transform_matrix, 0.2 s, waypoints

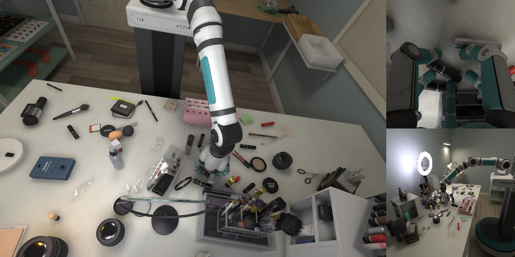R 685 303 24, 0 3 -100, 84 55 1, 55, tips 0 -36 146, 34 -11 147, 21 29 147, -21 29 146, -34 -11 147. Base. Camera 973 160 661, -60 9 -80, -4 99 14
matrix: -0.546 0.838 -0.004 0.685 0.838 0.546 0.027 0.303 0.025 0.012 -1.000 0.024; gripper: 0.055; thumb: 0.000 -0.036 0.146; index: 0.034 -0.011 0.147; middle: 0.021 0.029 0.147; ring: -0.021 0.029 0.146; little: -0.034 -0.011 0.147
base: 0.000 0.000 0.000

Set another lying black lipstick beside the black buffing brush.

matrix: -0.546 0.838 -0.005 0.690 0.837 0.546 0.028 0.300 0.026 0.011 -1.000 0.020; middle: 0.020 0.029 0.147; ring: -0.020 0.029 0.146
